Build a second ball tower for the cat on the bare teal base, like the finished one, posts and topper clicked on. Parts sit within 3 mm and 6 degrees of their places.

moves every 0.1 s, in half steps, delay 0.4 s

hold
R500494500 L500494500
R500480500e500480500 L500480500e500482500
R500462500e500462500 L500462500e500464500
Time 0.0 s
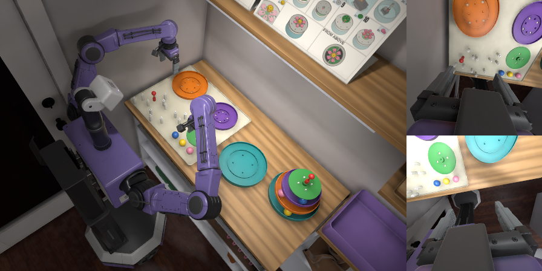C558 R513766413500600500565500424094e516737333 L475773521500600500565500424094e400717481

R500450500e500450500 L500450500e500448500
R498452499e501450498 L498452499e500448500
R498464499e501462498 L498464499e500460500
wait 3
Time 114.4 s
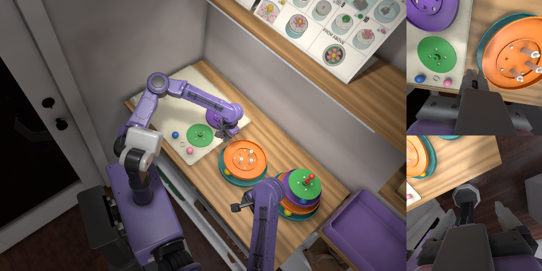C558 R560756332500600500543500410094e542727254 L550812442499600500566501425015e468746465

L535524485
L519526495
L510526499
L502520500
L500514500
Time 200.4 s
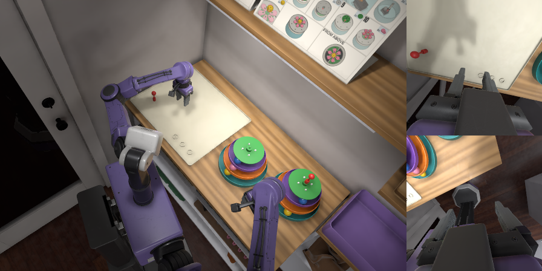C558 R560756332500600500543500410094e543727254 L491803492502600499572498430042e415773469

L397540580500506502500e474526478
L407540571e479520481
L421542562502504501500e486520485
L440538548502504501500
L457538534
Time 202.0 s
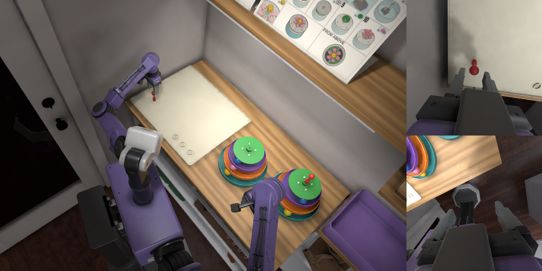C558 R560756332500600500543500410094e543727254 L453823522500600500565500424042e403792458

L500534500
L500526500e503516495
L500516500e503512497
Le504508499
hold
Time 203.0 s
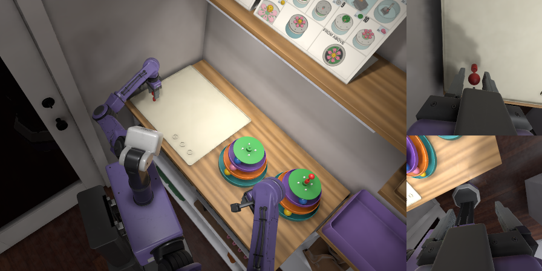C558 R560756332500600500543500410094e543727254 L453832522500600500565500424042e404796457

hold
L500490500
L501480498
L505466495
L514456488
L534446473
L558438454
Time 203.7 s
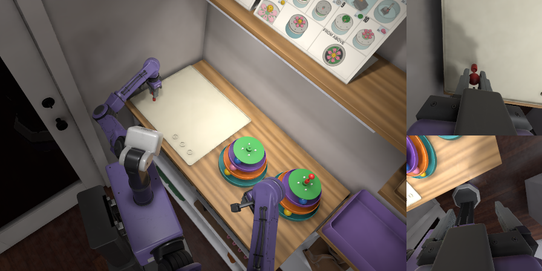C558 R560756332500600500543500410094e543727254 L453832522500600500566500424024e404796457

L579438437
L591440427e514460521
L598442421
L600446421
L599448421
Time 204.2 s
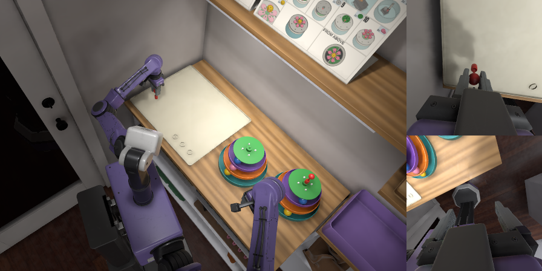C558 R560756332500600500543500410094e543727254 L458822518500600501566501425024e403790459

L599450421
L601452418
L601452418
L603454418
L603456418
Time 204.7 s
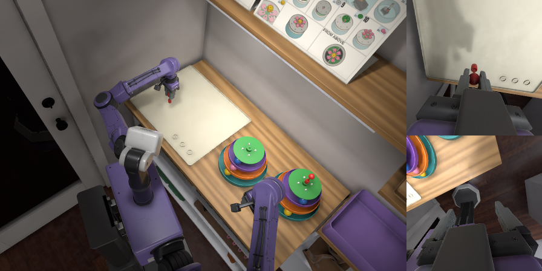C558 R560756332500600500543500410094e543728254 L481808500499600501565501424024e410777466

L603458418
L603458418
L603458418499500496500
L603458418
L603460420
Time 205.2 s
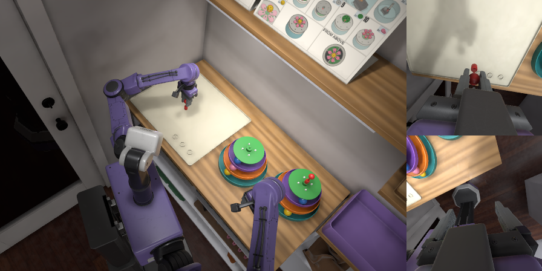C558 R560756332500600500543500410094e543728254 L501799484499600500565501424024e421765470

L605460419
L605462417e604442471
L607464417e607450465
L605466417e607456458
L607466417e606460448
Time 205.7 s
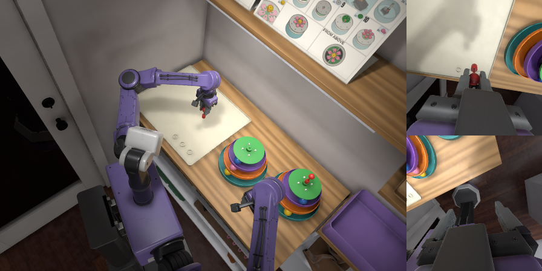C558 R560756332500600500543500410094e543728254 L523790466499600500565501424024e440749471

L607468417e606466440
L607472417e606474432
L603476420e601482429
L596482424e595490426
L583488436e580500434
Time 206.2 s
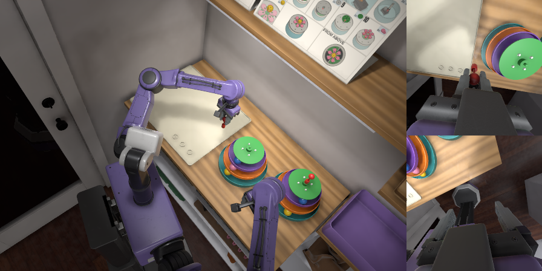C558 R560756332500600500543500410094e543727254 L546783448499600500565501424024e464737462

L567498448
L549506465
L533514477
L518520489
L507524496
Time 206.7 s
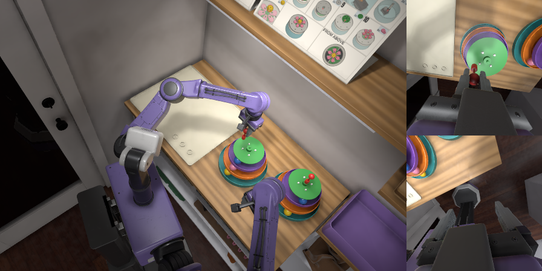C558 R560756332500600500543500410094e543728254 L567778431499600500565501424024e486733447

L502520500
L500514500
hold
hold
hold
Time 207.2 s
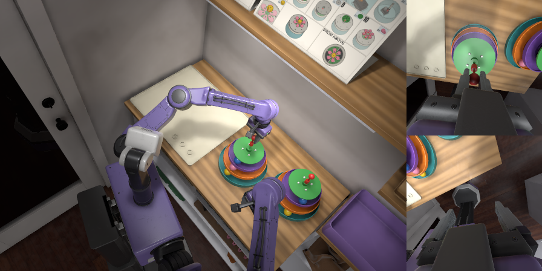C558 R560756332500600500543500410094e543728254 L574781425500600500566500424024e492735441

L499506502
L499514502
L499520502
L500520500
L500518500
L500518500
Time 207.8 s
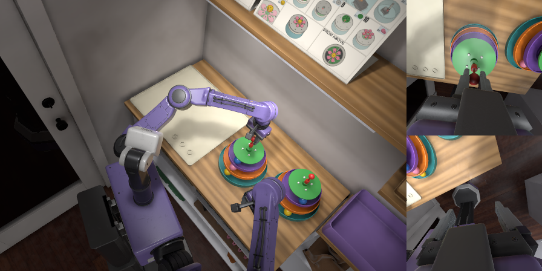C558 R560756332500600500543500410094e543728254 L574783425500600500565500424024e492736442

L500518500
L500520498e502514508
L500524498
L500530500
hold
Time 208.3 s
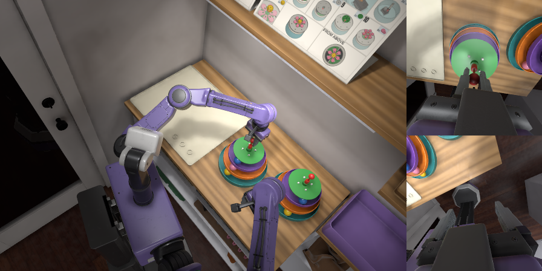C558 R560756332500600500543500410094e543728254 L574788426500600500566500424024e492737443

hold
hold
hold
L500514500
L500502500499500502514
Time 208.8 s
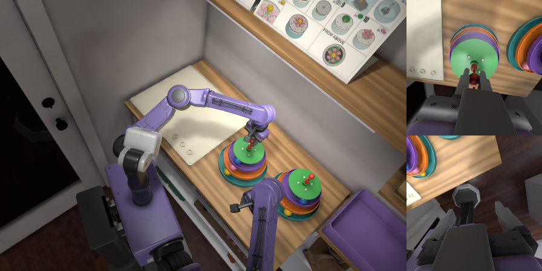C558 R559756332500600500543500410094e543728254 L574788426501600501566500425024e492738444

L500500500
hold
hold
L498492499
L500478498
L502458500500500500540
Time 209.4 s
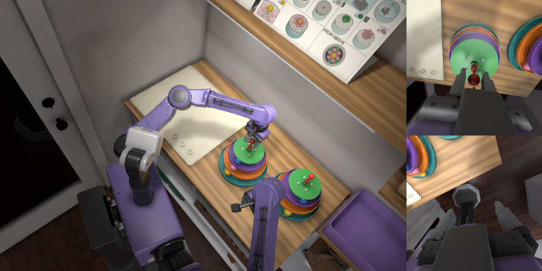C558 R560756332500600500543500410094e543728254 L575789426500600500566500425038e492738443

L500434500500500500540
L492420502500500500540e496474483
L469422510500500500521e476472504
L443436521
L417460531
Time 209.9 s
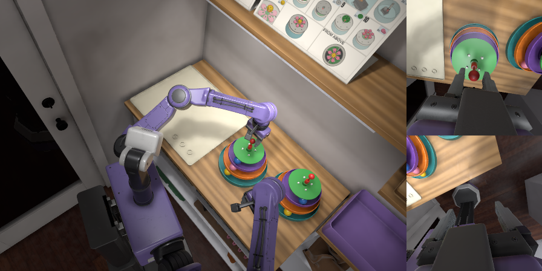C558 R560756332500600500543500410094e543728254 L574782425500600500566500425073e492735441

L402478535
L404494535
L416498528e426500550
L437502520
L458500513
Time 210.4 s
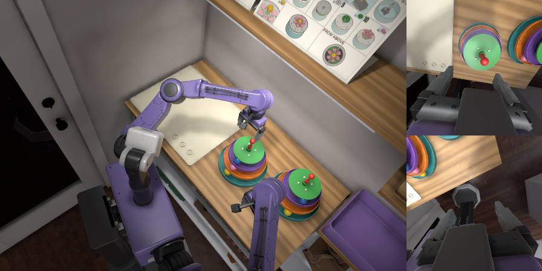C558 R560756332500600500543500410094e543728254 L562770430501600500566500425094e481729447

L477502508
hold
hold
hold
hold
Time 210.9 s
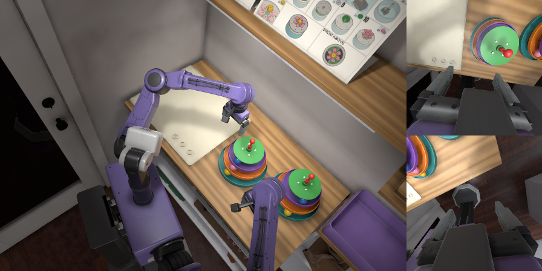C558 R560756332500600500543500410094e543728254 L549769434501600500566499425094e468729455

hold
hold
hold
hold
hold
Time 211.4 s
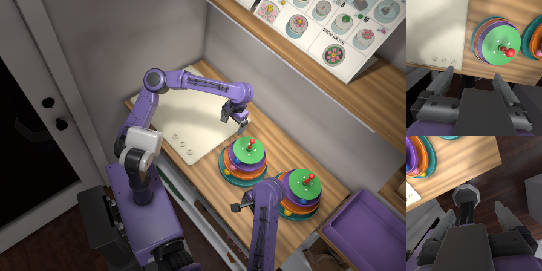C558 R560756332500600500543500410094e543728254 L549769434500600500566500425094e468729455

hold
hold
L498500500
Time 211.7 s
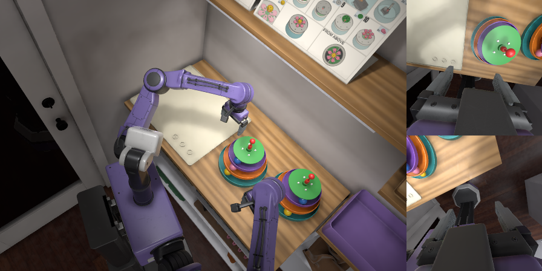C558 R560756332500600500543500410094e543728254 L548769435500600500566500425094e468729455

done
